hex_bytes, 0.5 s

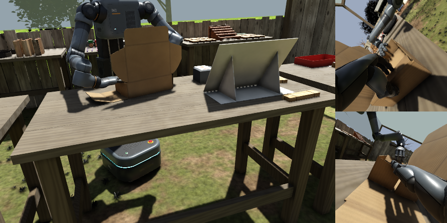R -288 384 1198, 31 86 40, 77 -47 42, 27, tips 58 103 74, 33 141 99, 6 153 102, -22 146 95. L -56 321 1341, -2 94 -33, 85 19 49, 48, tips 16 -15 123, 26 -79 125, 6 -80 124, -15 -79 121. Base. Camera 1249, -2 39 92, 100 4 0

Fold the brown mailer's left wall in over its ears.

83785874A800800800B6F8267FC8008008008008008008008037E481687F8DA99570264C83EFF280E7517D27EE8B37DE8008A07F381387C801801800803
